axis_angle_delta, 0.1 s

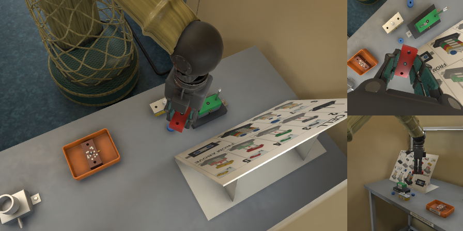R 925 -150 181, 0 0 -100, 89 46 0, 33. Camera 1110 -380 760, -30 32 -90, 63 77 7

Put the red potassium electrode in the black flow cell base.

position: -0.8 5.5 -0.1; rotation: 0.00 0.00 -1.00 14.5; gripper: 2.2
